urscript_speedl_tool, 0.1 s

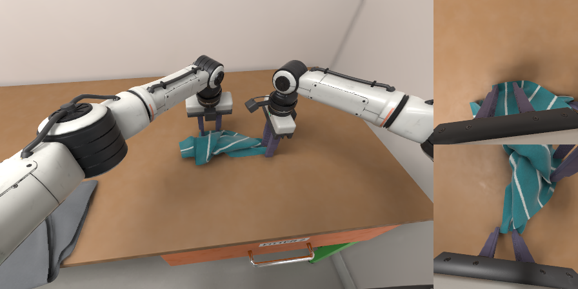R 165 513 409, -1 100 1, -11 -1 99, 36. L -23 510 482, -1 98 19, 99 -1 11, 40. Base. Head -5 50. Camera 1327, 0 77 64, 100 0 0

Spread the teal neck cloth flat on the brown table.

speedl(in_tool([-0.004, -0.005, 0.000, -0.02, -0.02, -0.01]), a=5) # right
rq_move(196) # right
speedl(in_tool([0.001, 0.000, 0.005, 0.00, 0.00, 0.00]), a=5) # left
rq_move(191) # left
set_base([0.000, 0.000, 0.00])
set_head([0.00, 0.00])
